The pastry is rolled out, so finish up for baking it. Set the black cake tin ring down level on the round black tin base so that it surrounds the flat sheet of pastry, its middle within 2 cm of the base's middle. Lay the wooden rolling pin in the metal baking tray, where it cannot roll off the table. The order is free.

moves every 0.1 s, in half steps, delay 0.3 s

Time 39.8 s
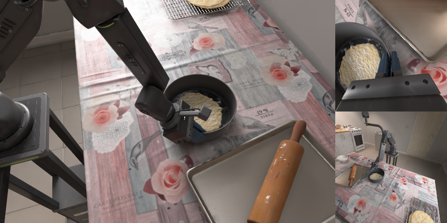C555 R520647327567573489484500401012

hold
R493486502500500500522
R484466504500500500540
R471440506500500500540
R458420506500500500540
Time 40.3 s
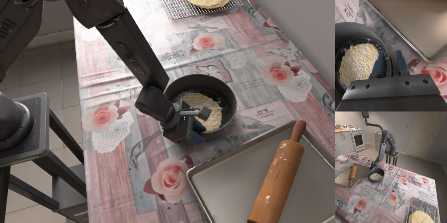C555 R520647327567573489484500401026

R452408506500500500540
R452408506499500502540
R456416505499500502537
R465430506
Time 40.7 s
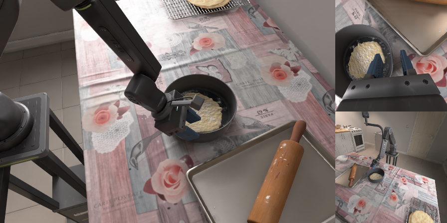C555 R514636328568573489484500401047

R475452505
R487472502500498500500
R494488500
hold
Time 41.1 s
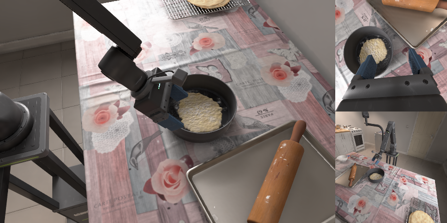C555 R505618329567573489484500401083

hold
hold
hold
hold
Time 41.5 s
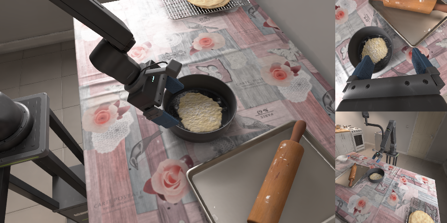C555 R503614330567573489485500401093

hold
hold
hold
hold
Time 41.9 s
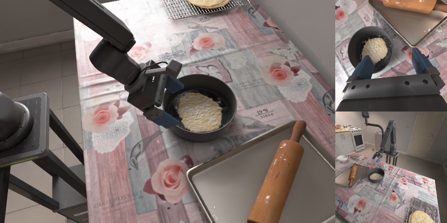C555 R503614330567573489485500401093

hold
hold
